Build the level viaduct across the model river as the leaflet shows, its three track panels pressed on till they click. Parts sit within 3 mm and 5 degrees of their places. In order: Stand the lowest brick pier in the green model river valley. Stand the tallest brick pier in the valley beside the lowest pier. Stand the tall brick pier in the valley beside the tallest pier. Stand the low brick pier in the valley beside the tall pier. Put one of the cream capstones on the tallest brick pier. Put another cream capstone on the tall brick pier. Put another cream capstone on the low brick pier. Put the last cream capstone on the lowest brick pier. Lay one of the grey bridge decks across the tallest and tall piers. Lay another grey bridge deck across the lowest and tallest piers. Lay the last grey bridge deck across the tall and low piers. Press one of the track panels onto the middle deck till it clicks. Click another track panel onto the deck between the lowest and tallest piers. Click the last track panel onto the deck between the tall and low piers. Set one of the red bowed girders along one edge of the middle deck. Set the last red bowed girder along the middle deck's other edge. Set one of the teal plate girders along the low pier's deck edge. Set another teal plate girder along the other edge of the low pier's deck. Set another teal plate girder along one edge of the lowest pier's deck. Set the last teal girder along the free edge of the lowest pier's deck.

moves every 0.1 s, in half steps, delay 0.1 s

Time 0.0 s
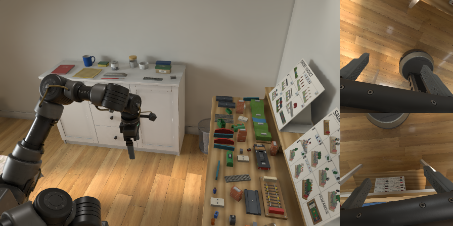C533 R449676335500600500505500600110e400591287 L460665444500600500495500400110e398599451

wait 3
Re504496499 Le501498506
hold
Re508490498 L500502500e500492510
Re508488500 Le500490512
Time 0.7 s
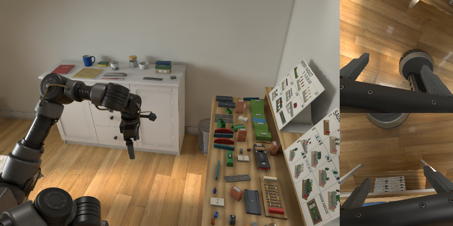C533 R449676335500600500505500600110e401590287 L460665444500600500495500400110e398598452

Re510486500 Le501490514
Re512486500 Le503490514
R500502500e512484500 Le503488516
Re512482500 Le503488516
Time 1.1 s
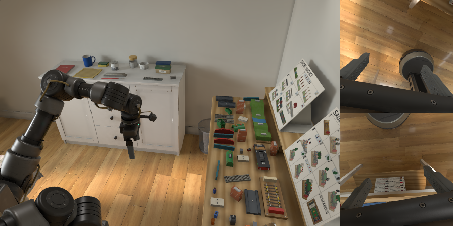C533 R449676335500600500505500600110e403587287 L461665444500600500495500400110e398596455

Re514482499 Le503486516
Re516480501 Le504484518
Re516478501 Le504482520
Re519478502 Le506482517
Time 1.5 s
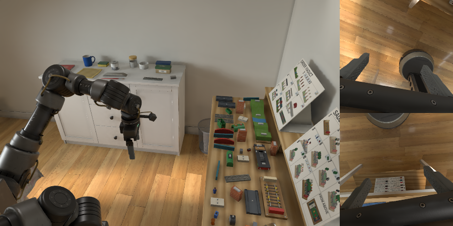C533 R449676335500600500505500600110e406583287 L460665444500600500495500400110e399593458

Re519478502 Le506482517
Re519476502 Le506482517
Re521476504 Le508480517
Re521476504 Le508480517
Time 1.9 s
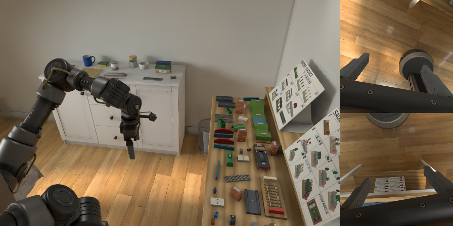C533 R449676335500600500505500600110e410578287 L460665444500600500495500400110e400589462

Re521478504 Le507480515
Re519478504 Le507480513
Re520480506 Le509480512
Re520478506 Le509480512
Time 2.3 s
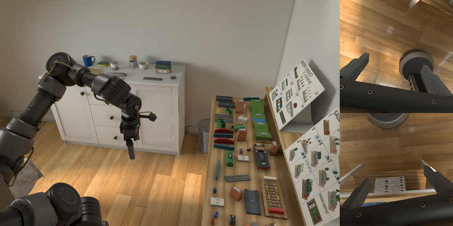C533 R449676335500600500505500600110e415573289 L460666445500600500495500400110e403584465

Re520480506 Le509478512
Re520480508 Le510480510
Re520482508 Le510478510
Re520482508 Le510478508
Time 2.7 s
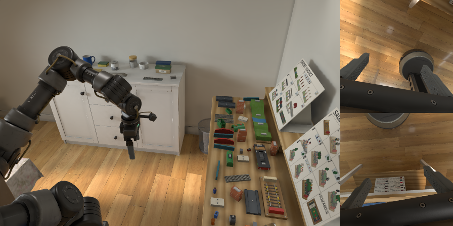C533 R449676335500600500505500600110e419569290 L460666444500600500495500400110e404580467

Re520482508 Le510480508
Re518482508 Le510480508
Re518484508 Le512480508
Re518484508 Le511480506
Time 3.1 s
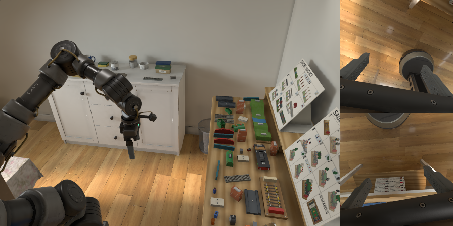C533 R449676335500600500505500600110e423566292 L460666444500600500495500400110e407576469

Re518484508 Le511478506
Re518486508 Le511478506
Re518486508 Le511480506
Re516486509 Le511480504
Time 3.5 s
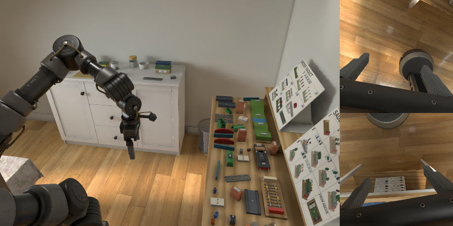C533 R449677335500600500505500600110e427562294 L460665444500600500495500400110e409571470

Re516488509 Le511480504
Re516488507 Le513480503
Re514488507 Le511482502
R500498498e511490506 Le511484502
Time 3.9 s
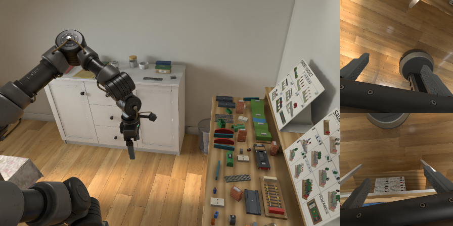C533 R449677335500600500505500600110e431559296 L460666444500600500495500400110e413566470

Re509492506 Le509486502
R500498500e507492505 Le506488501
Re507496505 Le506490501
Re507494503 Le506490501
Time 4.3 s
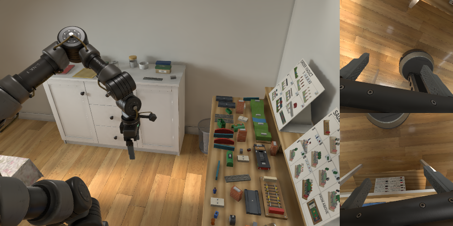C533 R449677335500600500505500600110e432558297 L460666444500600500495500400110e414564471

L500496498
Re505496503 Le504492499
hold
R500496500
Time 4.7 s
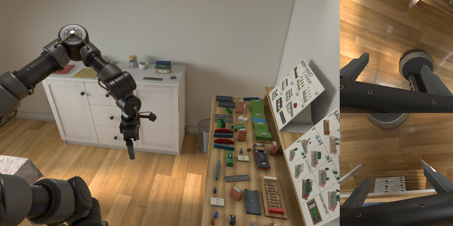C533 R449676335500600500505500600110e433557298 L460665444500600500495500400110e415562471

Re502498500 Le500498500
hold
hold
hold
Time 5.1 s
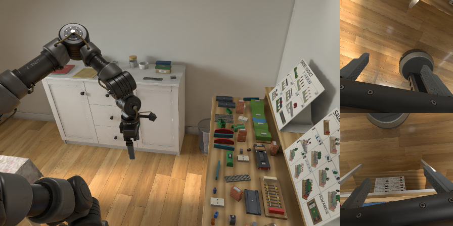C533 R449676335500600500505500600110e434557298 L460665444500600500495500400110e416561471

L500498500
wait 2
B500500505
B500500514
B500500523
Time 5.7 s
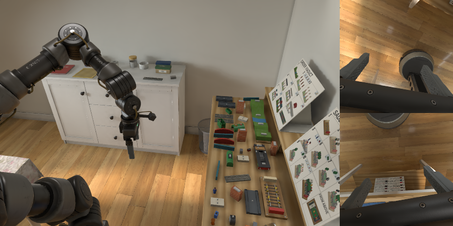C533 R449676337500600500503500600110e435557299 L459665446500600500497500400110e413561472

B500500531
L497500505 B500500540
R498500502 B500500548
B500500554
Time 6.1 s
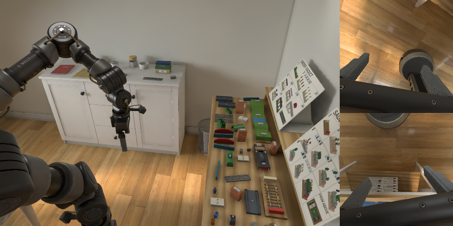C533 R449676350500600500491500600110e439557311 L445665460500600500508500400110e398561480

B500500561
B500500567
R498498502 L498500500 B500500572
B500500576
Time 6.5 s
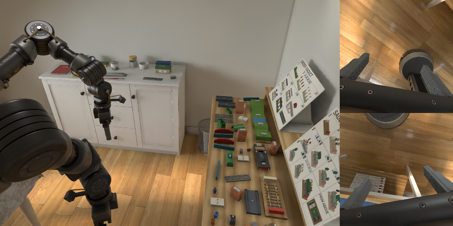C533 R446676369500600500475500597110e442557326 L423665477500600500525500403110e377561488

L496500501 B500500578
B500500581
B500500581
B500500580
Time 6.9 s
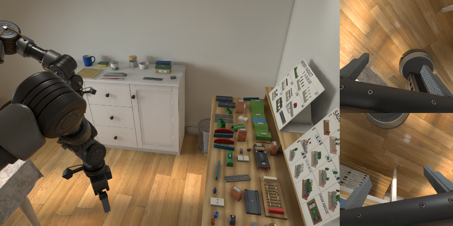C533 R435676396500600500452500588110e442557352 L387666495500600500548500412110e340561494

B500500581
B500500578
B500500575
B500500570
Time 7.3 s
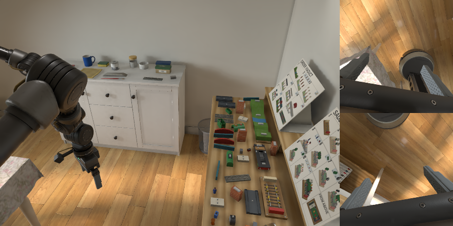C533 R419676418500600500432500574110e436557378 L349665503500600500567500426110e303561490

R502500498 B500500566
B500500560
B500500554
L504498499 B500500546
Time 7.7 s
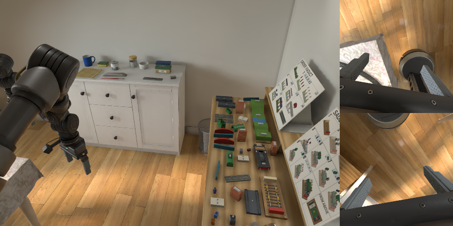C533 R401676434500600500418500558110e424557401 L314665502500600500582500442110e268561478

B500500538
B500500530
R504500499 B500500522
B500500513
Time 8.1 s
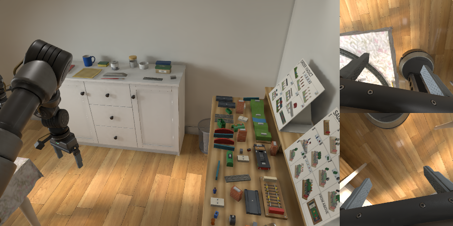C533 R391676440500600500413500550110e418557409 L299665499500600500587500450110e255561471

R504500497 L504498499
B502500500
B506500499
B510500500
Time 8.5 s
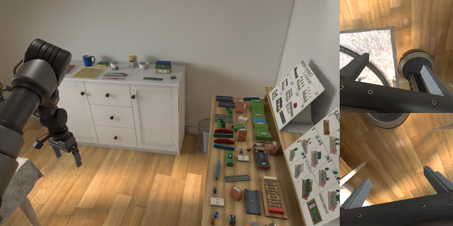C533 R391676440500600500413500549110e417557410 L298665499500600500587500451110e254561471

B514500500
B518500500
L500502502 B522500500
B525500500
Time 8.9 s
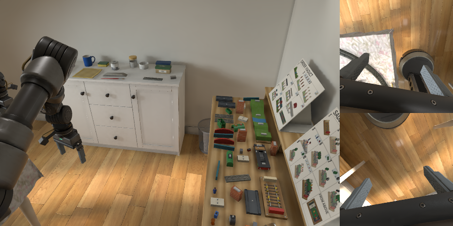C533 R395676447500600500413500549110e422557417 L302665506500600500587500451110e259561478

B529500499
B533500500
B536500500
B539500500
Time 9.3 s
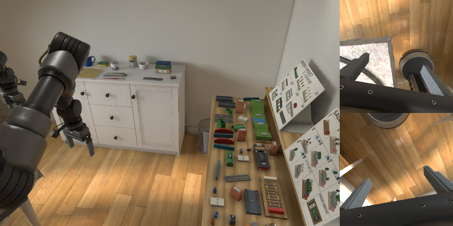C533 R401676458500600500413500549110e426557426 L308665517500600500587500451110e263561487

B542500500
B545500500
B548500500
B552500500
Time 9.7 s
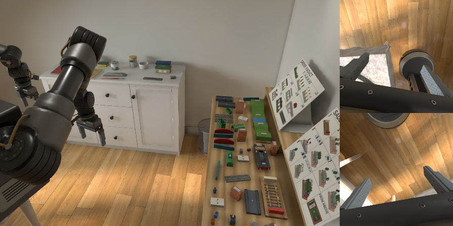C533 R410676474500600500413500549110e435557442 L317665533500600500587500451110e272561503

B555500500
B557500500
B559500500
B561500500
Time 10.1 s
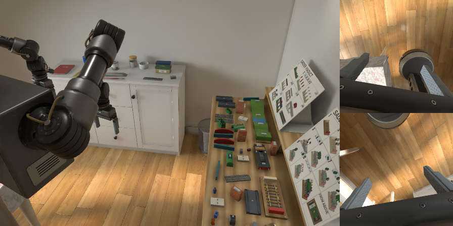C533 R424676499500600500413500549110e450557468 L331665558500600500587500451110e287561529

B563500500
B565500500
B568500500
B568500500
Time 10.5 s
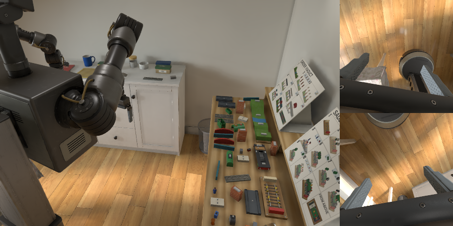C533 R436676520500600500413500549110e461557487 L343665579500600500587500451110e298561548

B571500500
B571500500
B573500500
B573500500
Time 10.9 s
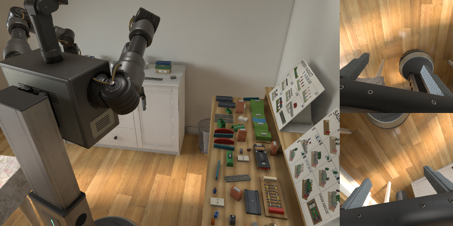C533 R453676551500600500413500549110e479557520 L360665610500600500587500451110e317561581

B574500500
B574500500
B575500500
B574500500
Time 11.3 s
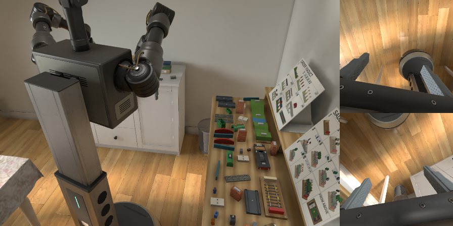C533 R467676576500600500413500549110e491557542 L374665635500600500587500451110e329561603

B575500500
B573500500
B573500499
B574500499
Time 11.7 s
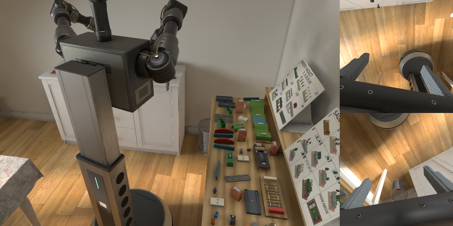C533 R483676604500600500413500549110e507557570 L390665663500600500587500451110e344561631

B572500500
B570500500
B568500500
B568500500
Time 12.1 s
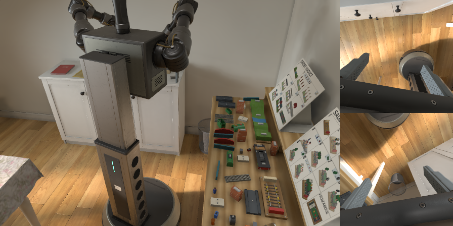C533 R498676631500600500413500549110e523557598 L406665691500600500587500451110e360561659

B567500500
B564500500
B562500500
B559500500
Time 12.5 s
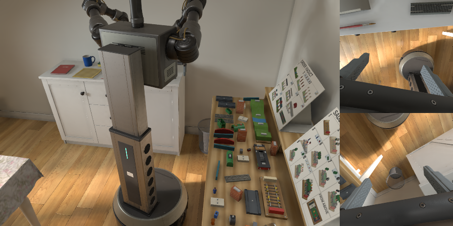C533 R513676657500600500413500549110e537557623 L420665716500600500587500451110e374561684

B558500500
B555500500
B552500500
B549500500
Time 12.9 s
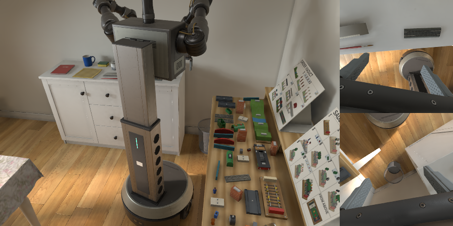C533 R525676678500600500413500549110e550557645 L432665737500600500587500451110e387561706

B547500500
B543500500
B540500500
B537500500
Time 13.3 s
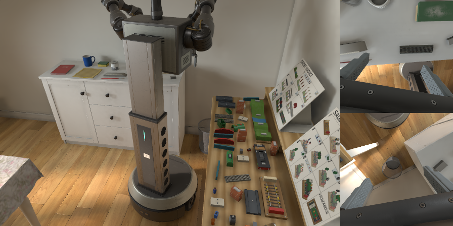C533 R534676695500600500413500549110e560557663 L441665755500600500587500451110e397561724

B534500500
B530500500
B526500500
B522500500
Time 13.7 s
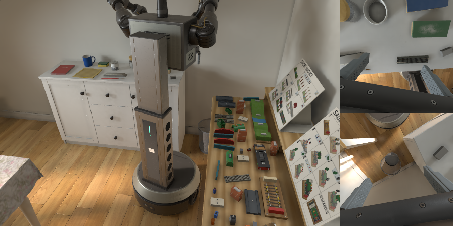C533 R542676709500600500413500549110e569557679 L449665768500600500587500451110e406561740

B518500500
B515500500
B511500500
B507500500
